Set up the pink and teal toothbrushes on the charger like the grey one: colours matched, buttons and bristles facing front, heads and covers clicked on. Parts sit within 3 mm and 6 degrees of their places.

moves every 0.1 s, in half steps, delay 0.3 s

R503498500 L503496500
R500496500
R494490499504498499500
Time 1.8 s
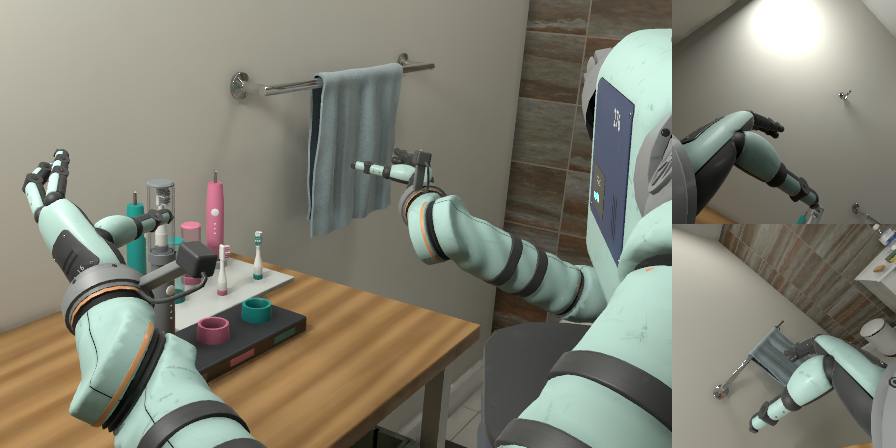C518 R518561530423483562563501578081t513490603i518589604m503590605e603596494 L454543414512483598590544496081t513510603i518411604m503411605e517569317

R484482500513496497500e492500506
R473472498522492495500e485502507
R462464494529488495500e480502513
R450456489537486491500e474500518
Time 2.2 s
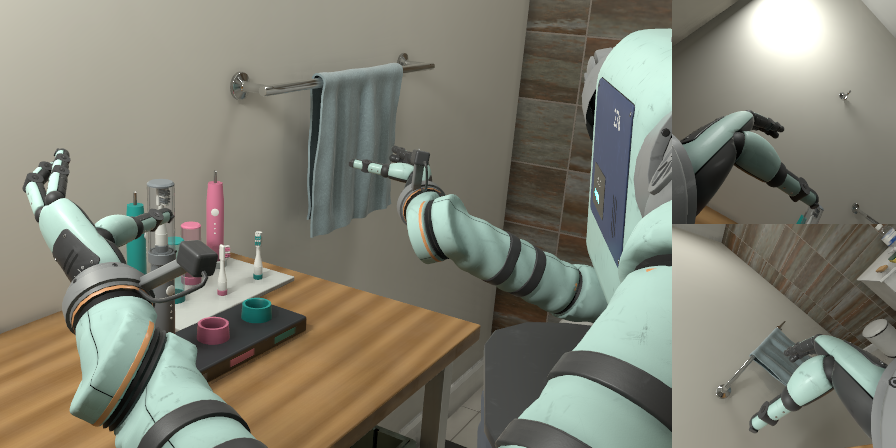C518 R516560530423482561562498578081t513490603i518589604m503590605e602596495 L454543414512483598590543496081t513510603i518411604m503411605e517569317

R438450483544484488500e466498522
R427448479552480484500e462496526
R418448471557478482500e457494529
R409452463561476480500e453492530
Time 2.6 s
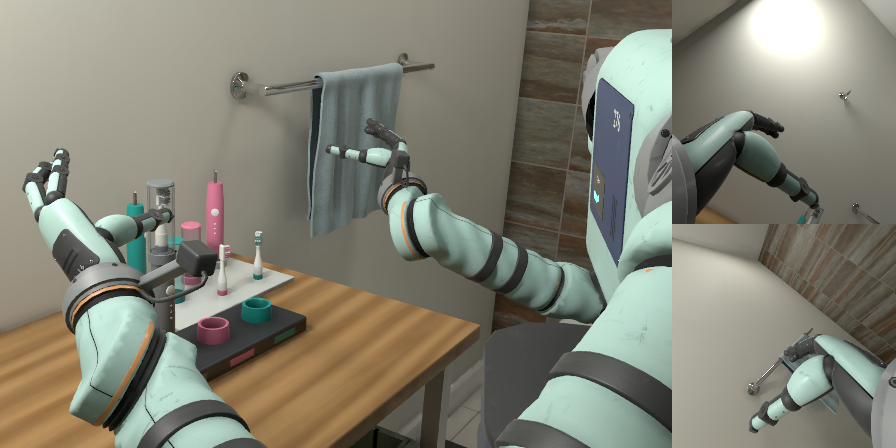C518 R506551528417473548554475580081t513490603i518589604m503590605e598596497 L454543414512483598590544496081t513510603i518411604m503411605e517569317

R401462459563474473500e448490534
R398474459566474467500e446486535
R396488460565476463500e445482537
R394502467566476457500e440476538
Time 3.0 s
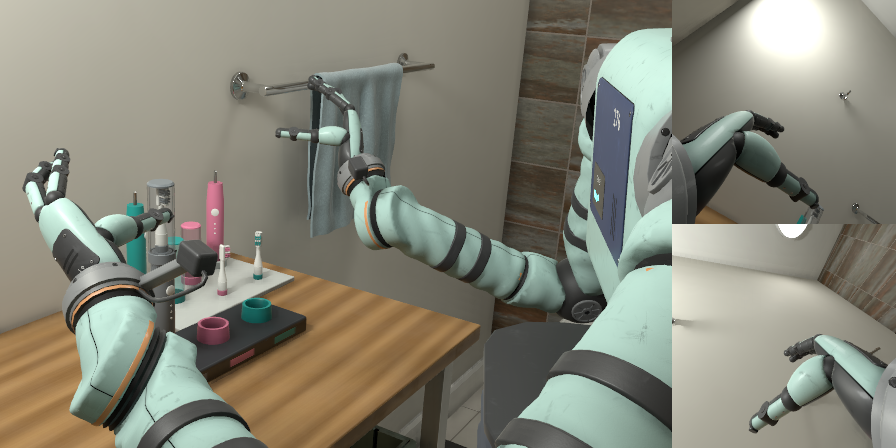C518 R486541520407471522535435568081t513490603i518589604m503590605e587595502 L454543414512483598590543496081t513510603i518411604m503411605e517569317

R398516479564478451500e439472536
R405530494560482447500e439470533
R416538511557484444500e438466532
R430546528554488439500e440464528
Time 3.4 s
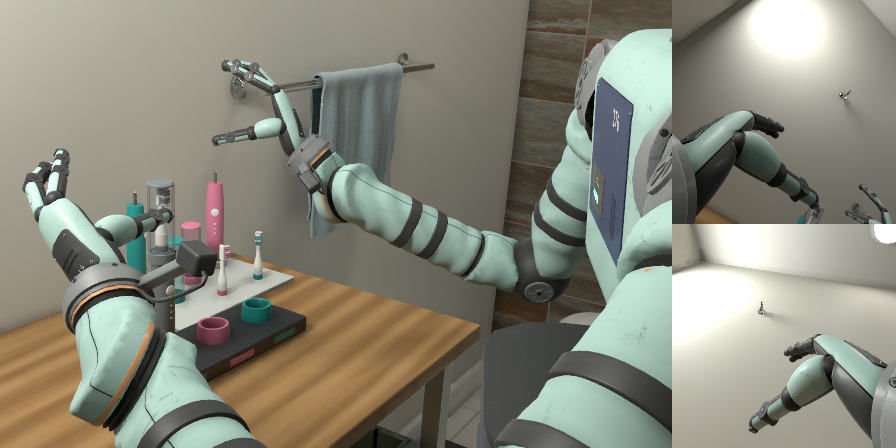C518 R462541512400496496502405531081t513490603i518589604m503590605e574592510 L454543414512483598590543496081t513510603i518411604m503411605e517569317

R444548545548494438500e439462523
R459546561542498438500e441460522
R477540570538500439500e445456521 L502498499
R493532575534502440500e449454520
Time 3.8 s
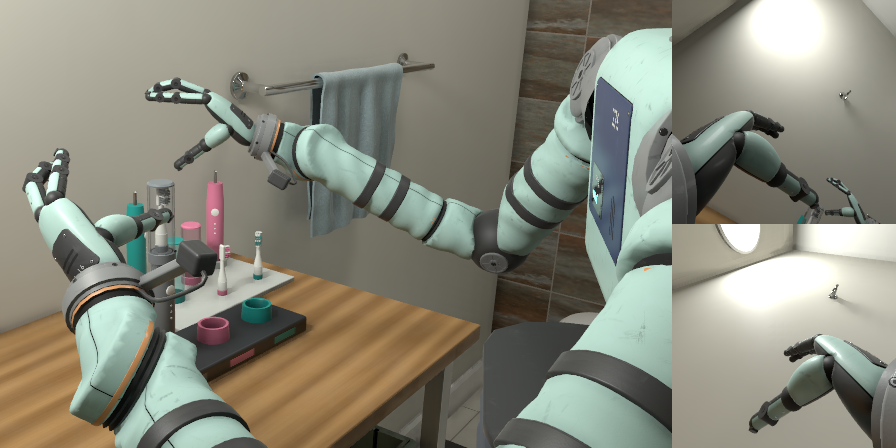C518 R444552515409540494460409489081t513490603i518589604m503590605e561584517 L454543414512483598590543496081t513510603i518411604m503411605e518569317

R509524578530506442500e454454519
R520518576526508446500e457456517
R528510573521508450500e463456514
R533504566518506455500e466458512
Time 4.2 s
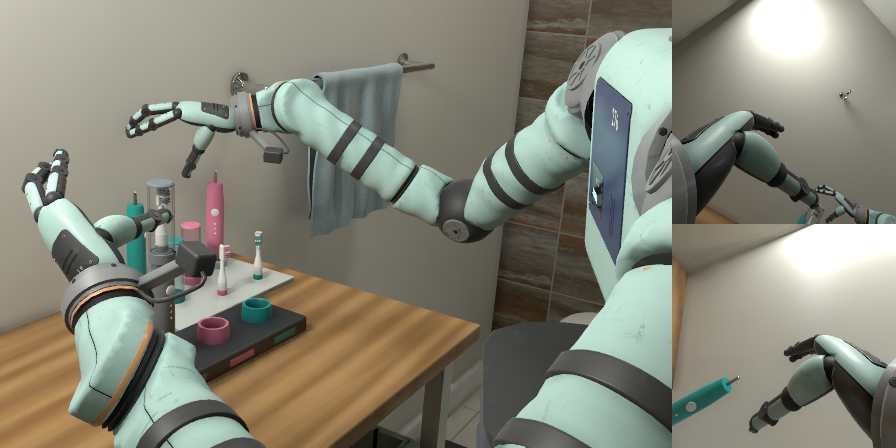C518 R440562531435576510426441468081t513490603i518589604m503590605e550575522 L454544414512483598590543496081t513510603i518411604m503411605e518569317

R536498558516506459500e470462511
R536494548512506464500e475466507
R533492541510506471500e479472506
R528492531508504478500e485478504
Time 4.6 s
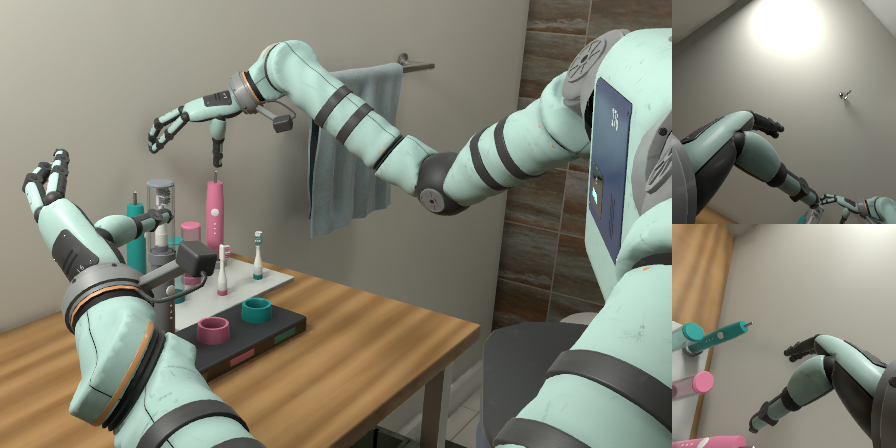C518 R447565548466591525409476465081t513490603i518589604m503590605e543566525 L454544414512483598590543496081t513510603i518411604m503411605e518569317

R521492519505504483500e488484502
R513492510504502489500e490488500
hold
hold
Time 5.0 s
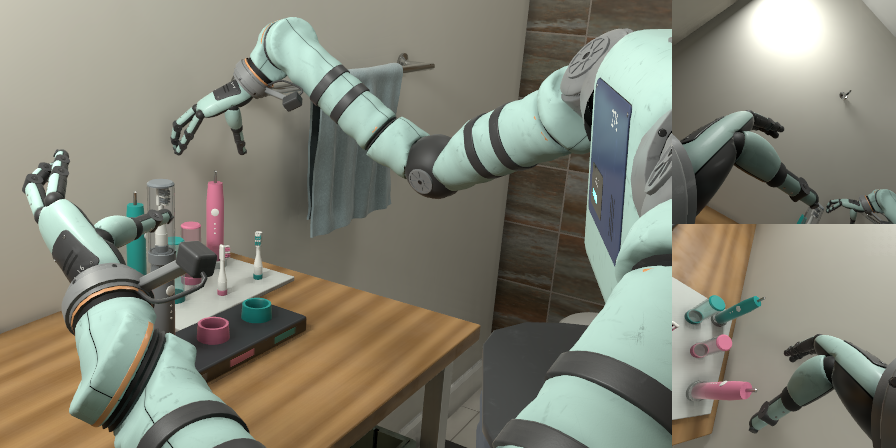C518 R454565556486594531406496467081t513490603i518589604m503590605e539561527 L454544414512483598590543496081t513510603i518411604m503411605e518569317

hold
hold
R504496499
R506494498
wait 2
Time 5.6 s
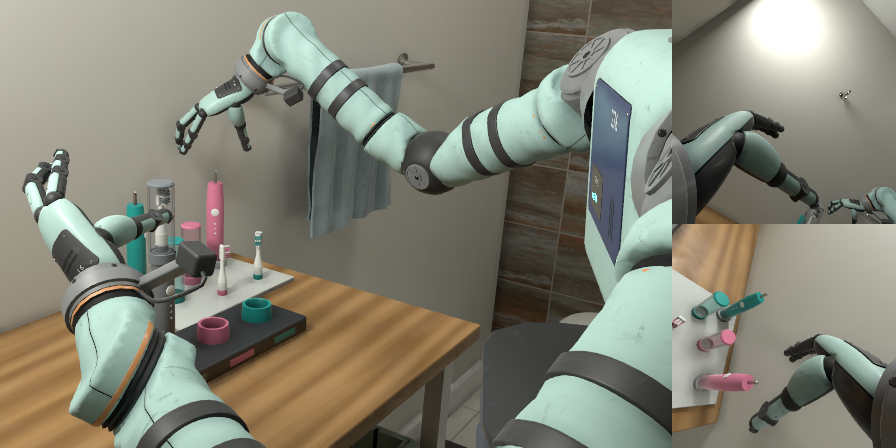C518 R455565557489594533405500468081t513490603i518589604m503590605e538559527 L454544414512483598590544496081t513510603i518411604m503411605e518569317

R502504499t500501500i500499500m500499500
R500512500t500506501i500494501m500493500
R501516502t500511501i500489501m500488500
R501520502t500515501i500486501m500488500
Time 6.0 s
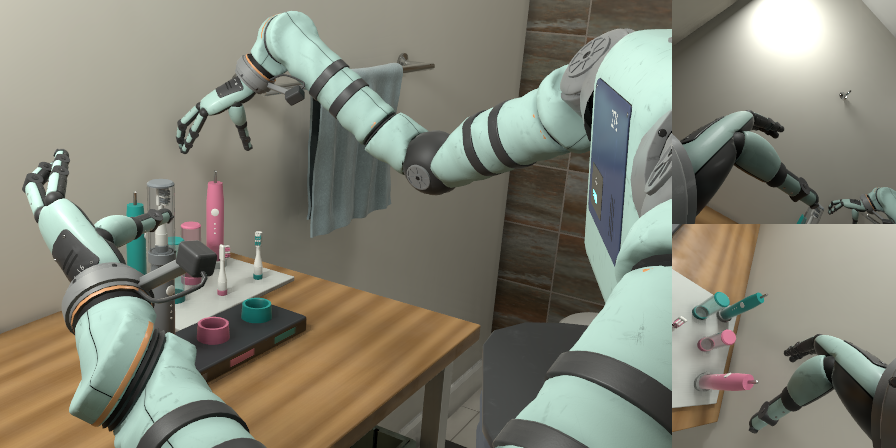C518 R455564557489594533405500468081t513490603i518589604m503590605e538559527 L454544414512483598590544496081t513510603i518411604m503411605e518569317

R500522500t500513500i500488500m500488500
R502524499500502500500t500512500i500489500m500488500
R502524499t500512500i500489500m500488500
R502524499t500506500i500495500m500495500
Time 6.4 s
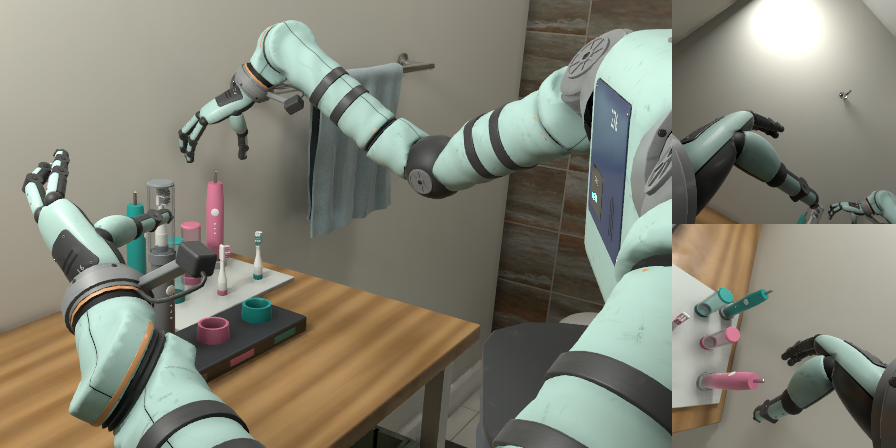C518 R455568558489594533405500468066t513500605i518578606m503579605e539561527 L454544414512483598590543496081t513510603i518411604m503411605e517569317

R502524499t500504500i500495500m500495500
R503524500t500501500i500498500m500499500
R504522499t500505499i500495499m500497499
R503522497t500501500i500498500m500499500
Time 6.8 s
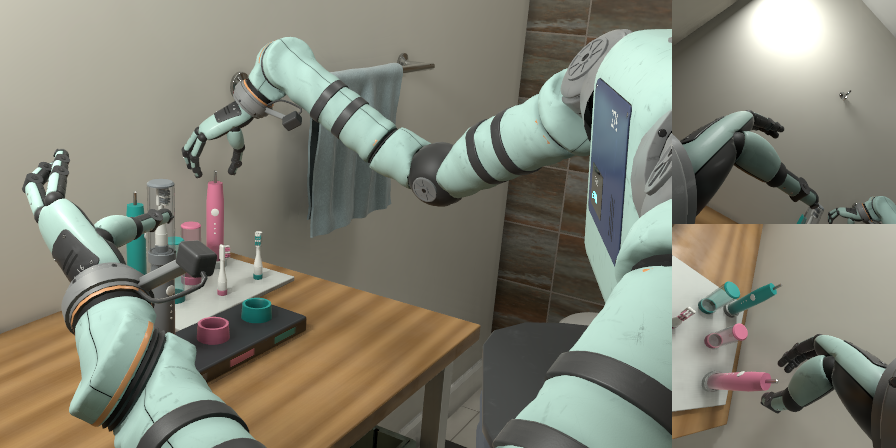C518 R455575558489594533405500469039t513514605i518565606m504566605e540564526 L454544414512483598590543496081t513510603i518411604m503411605e518569317

R502520499t500506499i500496499m500497499
R502518499t500499500i500502500m500499500
R502514499i500502500
R502510499t500501501i500499501m500499501
